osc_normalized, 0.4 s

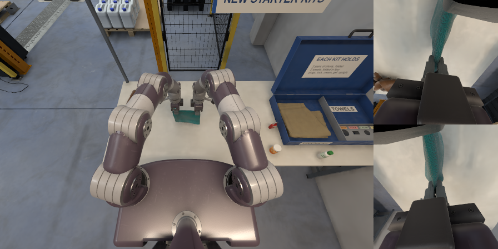R 526 -70 946, -5 0 -100, 100 0 -5, 9. L 533 66 947, -2 0 -100, -100 1 2, 12. Base. Head 0 62. Camera 9 0 1762, 47 0 -88, 0 -100 0

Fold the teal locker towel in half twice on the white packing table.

[-0.101, 0.001, -0.161, 0.008, -0.070, -0.001, 0.89, -0.158, -0.003, -0.158, -0.004, -0.073, -0.001, 0.86, 0.000, 0.000, 0.000, 0.000, 0.000]
